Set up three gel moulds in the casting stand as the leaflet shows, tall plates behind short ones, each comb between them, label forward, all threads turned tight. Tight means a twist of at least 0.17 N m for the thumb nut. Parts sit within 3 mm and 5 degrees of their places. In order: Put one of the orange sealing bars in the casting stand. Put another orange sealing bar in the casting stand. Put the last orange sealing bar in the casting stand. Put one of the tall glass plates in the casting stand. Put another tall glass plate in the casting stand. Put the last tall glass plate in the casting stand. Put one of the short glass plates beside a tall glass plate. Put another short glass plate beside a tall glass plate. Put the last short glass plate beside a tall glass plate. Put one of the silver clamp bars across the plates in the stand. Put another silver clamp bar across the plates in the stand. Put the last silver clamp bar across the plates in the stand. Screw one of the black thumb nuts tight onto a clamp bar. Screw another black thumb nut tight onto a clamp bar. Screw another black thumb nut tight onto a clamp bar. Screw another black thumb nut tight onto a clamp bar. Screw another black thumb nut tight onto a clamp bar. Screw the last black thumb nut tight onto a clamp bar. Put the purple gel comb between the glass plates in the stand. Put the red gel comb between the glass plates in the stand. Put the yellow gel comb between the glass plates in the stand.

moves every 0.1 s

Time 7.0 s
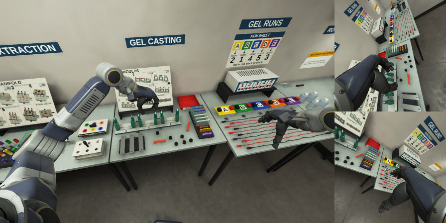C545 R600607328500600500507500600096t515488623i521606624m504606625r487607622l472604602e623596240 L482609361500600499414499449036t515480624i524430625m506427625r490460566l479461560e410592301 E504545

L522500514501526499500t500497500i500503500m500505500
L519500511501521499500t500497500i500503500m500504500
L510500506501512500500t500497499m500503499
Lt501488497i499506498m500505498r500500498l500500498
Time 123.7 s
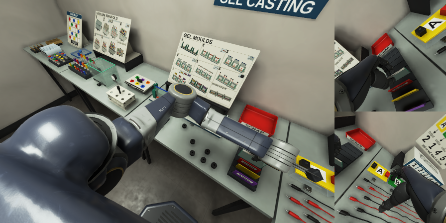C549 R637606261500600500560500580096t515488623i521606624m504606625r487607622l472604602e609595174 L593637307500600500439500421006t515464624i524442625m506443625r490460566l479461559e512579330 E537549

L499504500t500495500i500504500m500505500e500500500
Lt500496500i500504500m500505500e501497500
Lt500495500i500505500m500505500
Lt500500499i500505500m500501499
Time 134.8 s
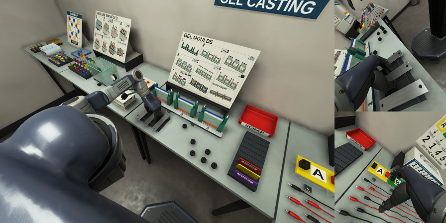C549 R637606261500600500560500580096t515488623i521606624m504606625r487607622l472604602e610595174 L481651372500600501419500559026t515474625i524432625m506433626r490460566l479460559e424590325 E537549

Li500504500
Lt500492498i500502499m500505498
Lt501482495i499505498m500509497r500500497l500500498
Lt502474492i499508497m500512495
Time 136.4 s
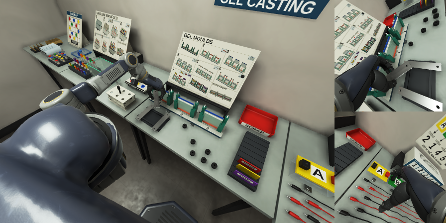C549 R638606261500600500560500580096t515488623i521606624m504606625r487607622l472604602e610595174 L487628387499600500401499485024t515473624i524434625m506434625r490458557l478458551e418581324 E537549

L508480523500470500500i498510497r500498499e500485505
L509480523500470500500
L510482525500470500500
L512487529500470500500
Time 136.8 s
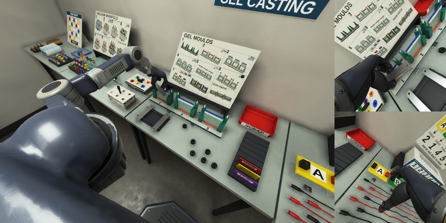C549 R638606261500600500560500580096t515488623i521606624m504606625r487607622l472604602e610595174 L491620399498600499418498443024t515473624i523434625m506434625r490457556l478458551e419575327 E537549

L513493530500472500500e516482516
L513500525501477500500
L510504518501483500500
L505503509500491500500
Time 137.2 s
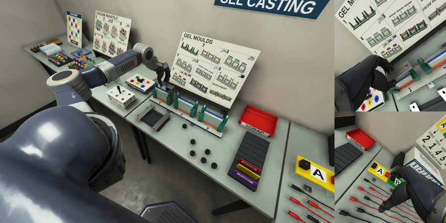C549 R637606261500600500560500580096t515488623i521606624m504606625r487607622l472604602e610595173 L496620409499600499439498421024t515473624i523434625m506434625r490457556l478458551e425569333 E537549

L500501502
hold
hold
hold
hold
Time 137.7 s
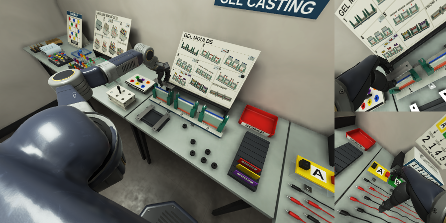C549 R637606261500600500560500580096t515488623i521606624m504606625r487607622l472604602e610595174 L496620409499600498440498420024t515473624i523434625m506434625r490457556l478458551e426569333 E537549

L500501498501501500500
L499503498
L499505498501501500500
L499505499
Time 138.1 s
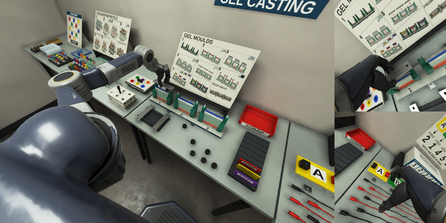C549 R637606261500600500560500580096t515488623i521606624m504606625r487607622l472604602e610595174 L496622409499600500439499421024t515473624i523434625m506434625r490457556l478458551e426570333 E537549

L499504499500501500500
L499504499
L500505499
L500505499
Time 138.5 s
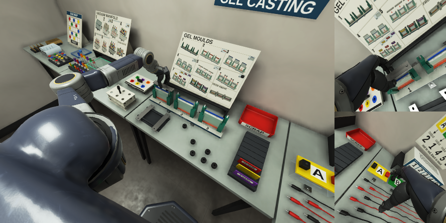C549 R637606261500600500560500580096t515488623i521606624m504606625r487607622l472604602e610595174 L496625409499600499438499421024t515473624i523434625m506434625r490457556l478458551e426572333 E537549

L500505499
L500505499
L499504499
L499503499
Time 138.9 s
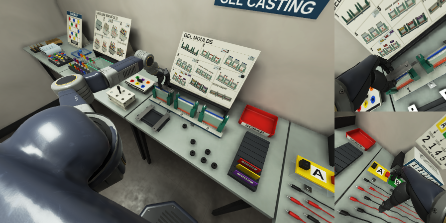C549 R637606261500600500560500580096t515488623i521606624m504606625r487607622l472604602e610595174 L496627409499600499438499421024t515473624i523434625m506435625r490457556l478458551e426573333 E537549

hold
hold
Lt501487497i500505499m500507498
Lt500499500i500501500m500501500
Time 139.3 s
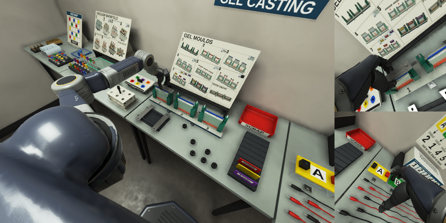C549 R637606261500600500560500580096t515488623i521606624m504606625r487607622l472604602e610595174 L496627409499600500438499421024t515473624i524434625m506434625r490457556l478458551e426573333 E537549

Lt500501500i500499500m500499500
Lt500502500i500497500m500497500
Lt500503500i500496500m500496500
Lt500503500i500496500m500496500
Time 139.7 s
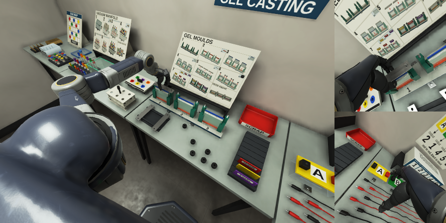C549 R637606261500600500560500580096t515488623i521606624m504606625r487607622l472604602e610595174 L496628409499600499438499421031t515477625i524430625m506431625r490457556l478458551e426574333 E537549

Lt500503500i500498500m500497500r500501501l500501501
Lm500498500r500500503l500500503
Lr500501504l500501504
Li500499500r500503505
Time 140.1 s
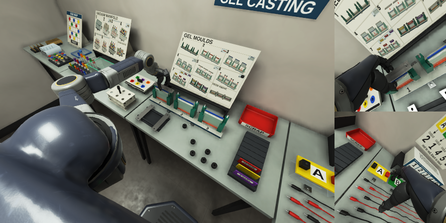C549 R637606261500600500560500580096t515488623i521606624m504606625r487607622l472604602e610595174 L496627409499600499438499421035t515479625i524429625m506428625r490458560l478459555e426574333 E537549

Lr500502506l501503504
L500498499l501502503
L499495499t500501500i500499500m500499500r500500502l501501503
L499489498500502500500r500500502e499491501
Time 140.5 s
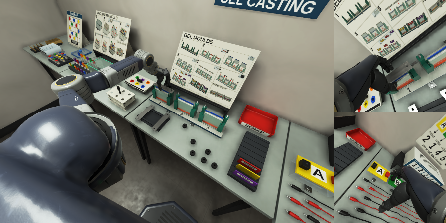C549 R637606261500600500560500580096t515488623i521606624m504606625r487607622l472604602e610595174 L496627409499600499438499421036t515479625i524428625m506428625r490460564l479461558e426573333 E537549

L495485494500507500500m500499500e495492498
L487485487501515500500l500500501
L481491481500523500500
L478500478499528500500
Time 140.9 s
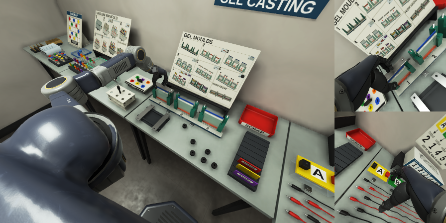C549 R637605261500600500560500580096t515488623i521606624m504606625r487607622l472604602e610595174 L490621403498600500419499441038t515480625i524427625m506427626r490460566l479461560e421573329 E537549

L479507479499530499500
L482512481500531499500e498513495
L484516482500531500500
L484517482500531500500
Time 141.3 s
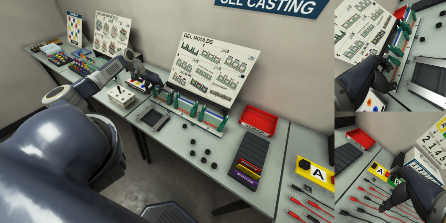C549 R638606261500600500560500580096t515488623i521606624m504606625r487607622l472604602e610595174 L482627395499600501401499483038t515480625i524427625m506427626r490460566l479461560e420579326 E537549

L485517482499532500500
L484517483499532500500
L484517482500531500500e509501507
L483518481500531500500e508499506
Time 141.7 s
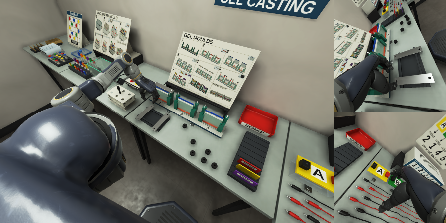C549 R638606261500600500560500580096t515488623i521606624m504606625r487607622l472604602e610595174 L475635387500600500405500531038t515480625i524427625m506427626r490460566l479461560e423582328 E537549

L482517481500529500500
L484515482500524500500
L488511487500516501500
L494505493500507501500
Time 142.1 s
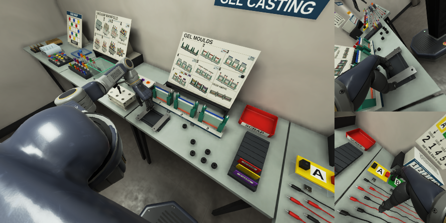C549 R638606261500600500560500580096t515488623i521606624m504606625r487607622l472604602e610595174 L469642381500600501419499559038t515480625i524427625m506427626r490460566l479461560e425584329 E537549

hold
hold
hold
L500508499
L499516499499500499500
